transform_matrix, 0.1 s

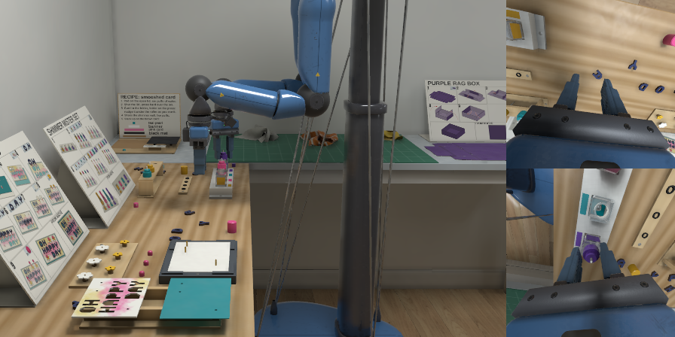R 333 -111 84, 0 0 -100, 92 40 0, 34. L 384 258 126, 0 0 -100, 1 100 0, 40. Base. Camera 250 1959 536, -1 -97 -23, -100 1 1
right matrix: -0.400 0.917 0.003 0.333 0.917 0.400 -0.001 -0.111 -0.002 0.002 -1.000 0.084; gripper: 0.034
left matrix: -1.000 0.006 -0.001 0.384 0.006 1.000 0.000 0.258 0.001 0.000 -1.000 0.126; gripper: 0.040
base: 0.000 0.000 0.000

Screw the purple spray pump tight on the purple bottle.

right matrix: -0.392 0.920 0.003 0.333 0.920 0.392 -0.001 -0.111 -0.002 0.002 -1.000 0.084; gripper: 0.018
